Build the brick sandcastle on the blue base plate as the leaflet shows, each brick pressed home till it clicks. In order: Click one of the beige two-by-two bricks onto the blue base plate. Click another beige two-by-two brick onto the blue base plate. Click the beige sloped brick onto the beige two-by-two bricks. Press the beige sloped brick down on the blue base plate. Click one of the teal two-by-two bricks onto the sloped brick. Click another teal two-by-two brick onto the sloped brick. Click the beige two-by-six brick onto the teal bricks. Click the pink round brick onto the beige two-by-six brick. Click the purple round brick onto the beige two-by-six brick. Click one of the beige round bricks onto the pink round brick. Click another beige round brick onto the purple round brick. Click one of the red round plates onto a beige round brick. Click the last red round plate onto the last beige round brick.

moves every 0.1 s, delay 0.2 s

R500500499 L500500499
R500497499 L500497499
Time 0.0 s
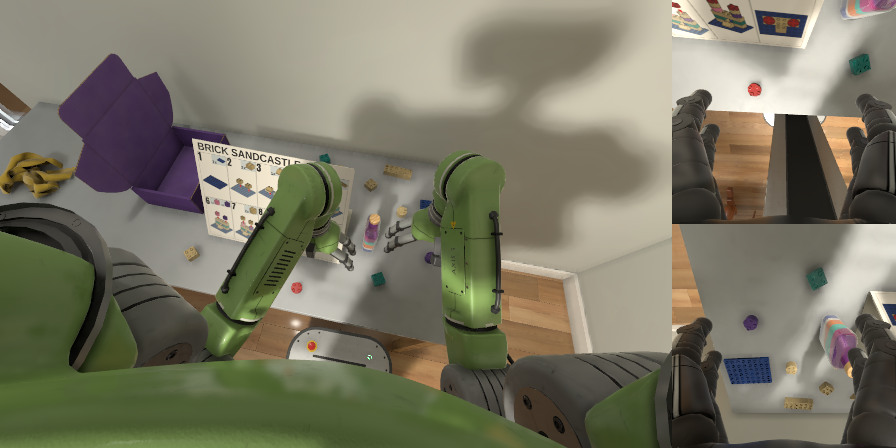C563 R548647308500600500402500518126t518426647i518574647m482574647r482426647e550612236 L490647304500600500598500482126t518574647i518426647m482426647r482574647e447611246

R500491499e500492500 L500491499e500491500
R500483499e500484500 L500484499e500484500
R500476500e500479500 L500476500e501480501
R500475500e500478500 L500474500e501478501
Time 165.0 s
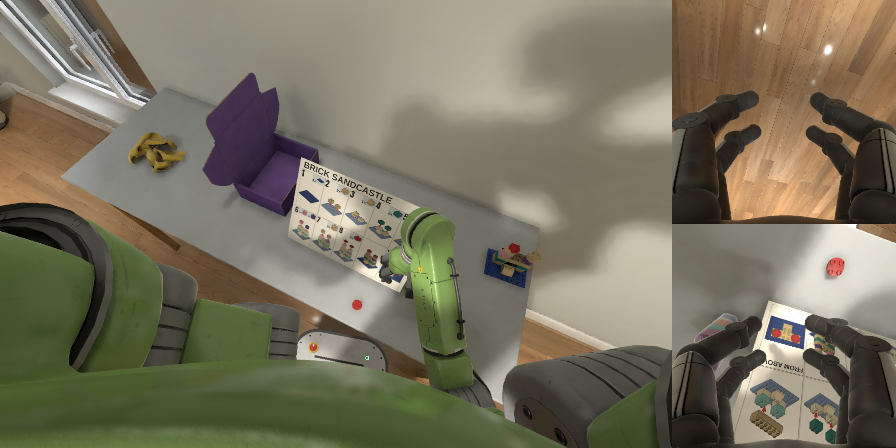C563 R537680298501600499402501518038t519473647i518527647m482527646r482473646e552641227 L375666256500600500482500402046t518531647i518469647m482469647r482531647e447630253

R466535490501506501500
R472533492501504501500
R481526495501503502500
R490518497
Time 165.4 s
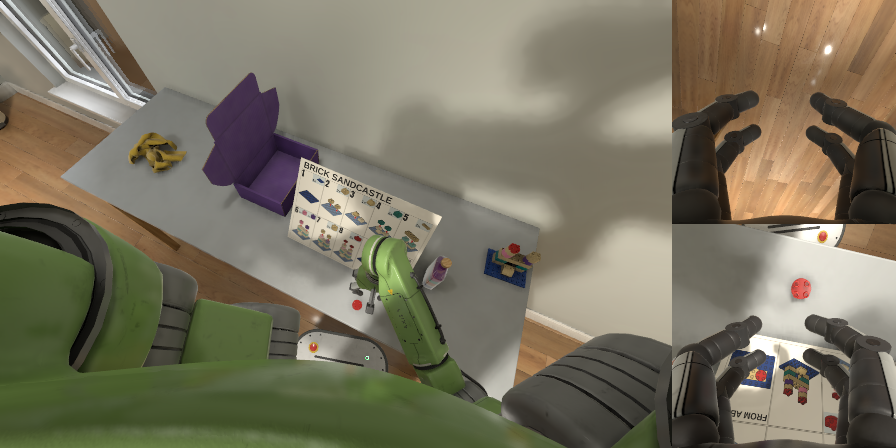C563 R521695294502600500403502526038t519473647i518527647m482527647r482473646e555644226 L375666256500600500482500402046t518531647i518469647m482469647r482531647e447630253

R496509498
hold
hold
R501500500
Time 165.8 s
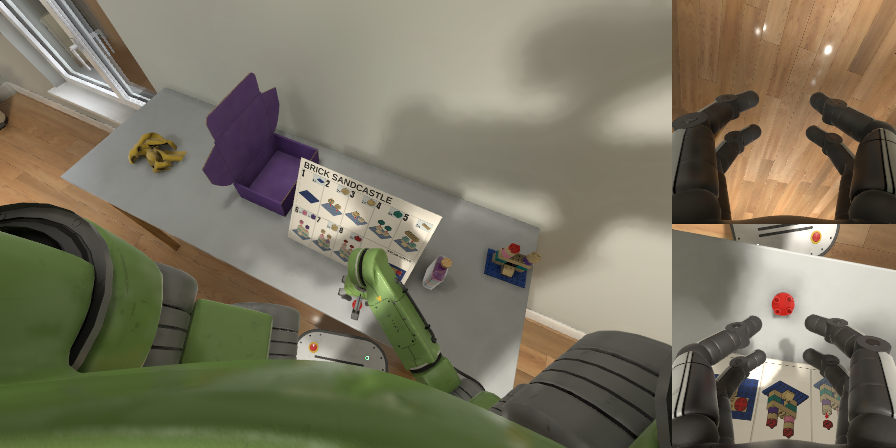C563 R517701293500600500404500528038t519473647i518527647m482527647r482473646e556645226 L375666256500600500482500402046t518531647i518469647m482469647r482531647e447630253

hold
hold
R502500500
hold
hold
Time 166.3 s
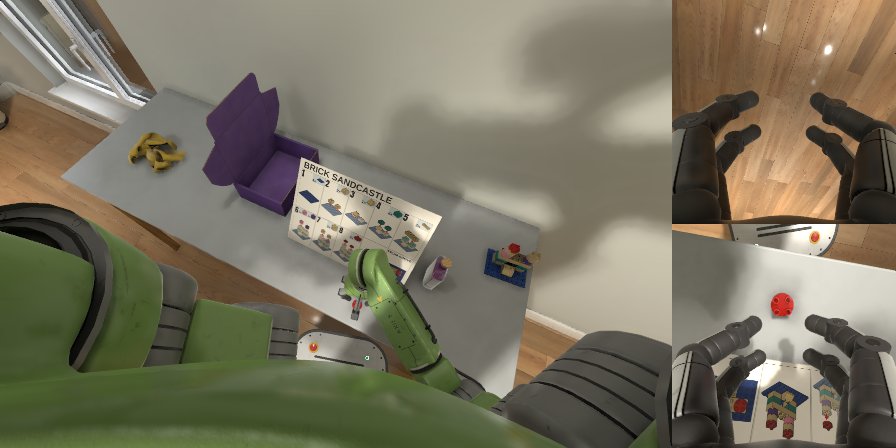C563 R517701293500600500404500528038t519473647i518527647m482527647r482473646e556645226 L375666256500600500482500402046t518531647i518469647m482469647r482531647e447630253

R501500500
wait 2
R501511500
R501523500
R501529501500499500500
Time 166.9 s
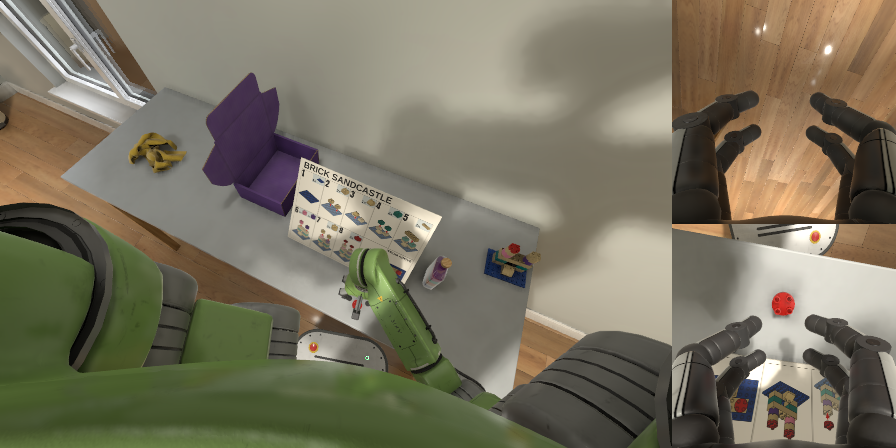C563 R517703293500600500404500528038t519473647i518527647m482527647r482473646e556645226 L375666256500600500482500402046t518531647i518469647m482469647r482531647e447630253

R501530500
R501524500
R500516500
R500507499
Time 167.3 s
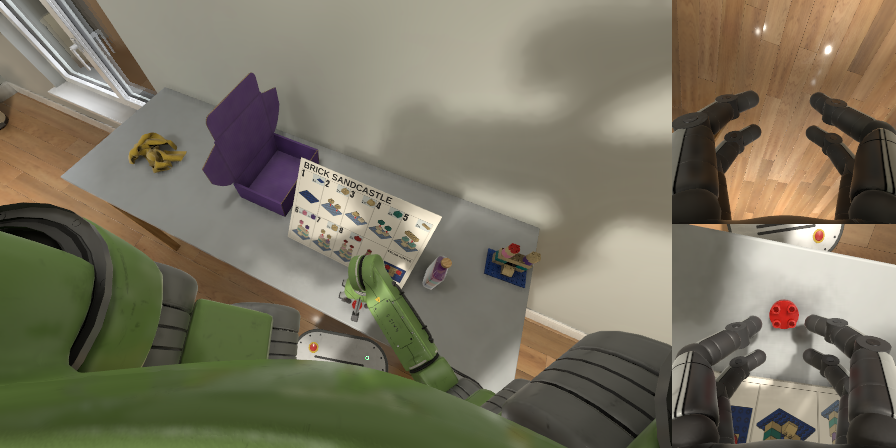C563 R517715293500600500404500527038t519473647i518527647m482527647r482473646e555645227 L375666256500600500482500402046t518531647i518469647m482469647r482531647e447630253

R501502498
R501500499
Rt500503500i500497500m500497500r500502500
Rt500509500i500491500m500492500r500508500
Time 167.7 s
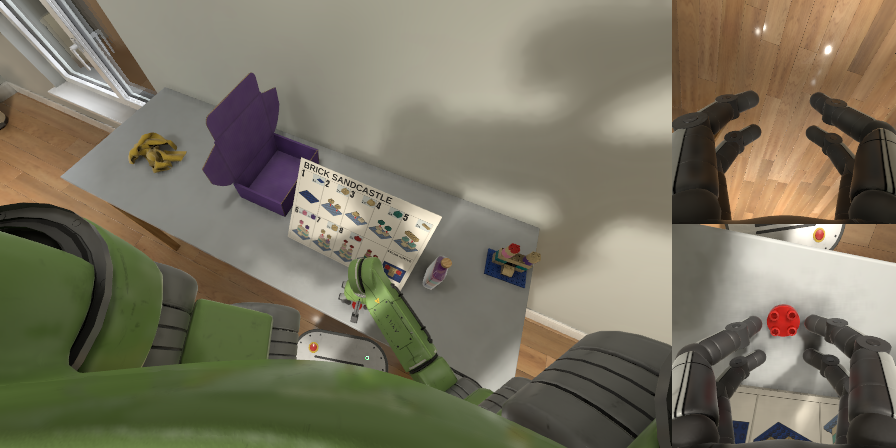C563 R517717293500600500404500527038t519473647i518527647m482527647r482473646e555645227 L375666256500600500482500402046t518531647i518469647m482469647r482531647e447630253

Rt500513500i500488500m500488500r500512500
Rt500513500i500488500m500488500r500512500
Rt500502499i500498499m500498499r500502499
Rt500505497i500492496m500497498r500503498
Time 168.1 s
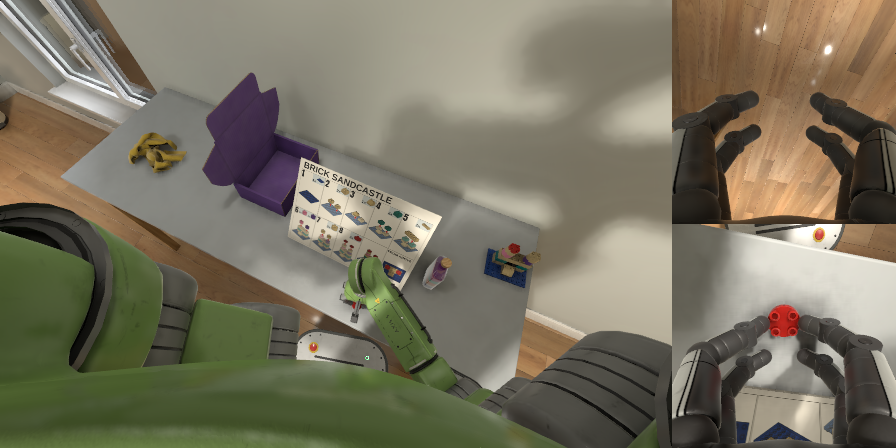C563 R517717293500600500404500527023t519481648i518520648m482517647r482483647e555645227 L375666256500600500482500402046t518531647i518469647m482469647r482531647e447630253

Ri500491496m500497498r500503498
Rt500508498i500489497m500493498r500507498
Rm500495499r500505499
hold
